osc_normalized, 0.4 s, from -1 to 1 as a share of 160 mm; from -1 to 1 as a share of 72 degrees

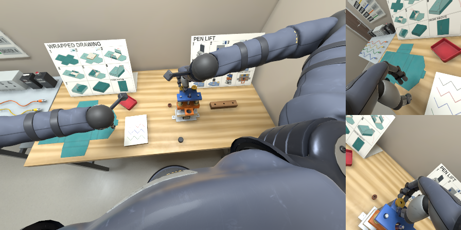R 459 -209 212, 2 1 -100, 99 -12 2, 17, tips 14 29 124, 25 61 125, 6 60 124, -9 40 59, -21 41 53. L 440 159 132, 0 0 -100, -80 -60 0, 30, tips 15 -24 124, 24 -70 125, 6 -69 125, -10 -40 67, -21 -39 60. Base. Head -21 61. Camera 111 -25 643, 46 -18 -87, -36 -93 0

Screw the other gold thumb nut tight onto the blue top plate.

[-0.004, 0.000, -0.003, -0.001, 0.005, -0.654, 0.97, 0.003, 0.024, -0.010, -0.002, -0.009, -0.003, 0.000, -0.008, -0.001, -0.006, 0.006, -0.009, -0.003, 0.006, -0.015, 0.000, 0.000, 0.000, 0.000, 0.000, 0.000, 0.36, 0.000, 0.000, 0.000, 0.000, 0.000, 0.000, 0.000, 0.000, 0.000, 0.000, 0.000, 0.000, 0.000, 0.000, 0.000, 0.000, 0.000, 0.000, 0.000, 0.000]
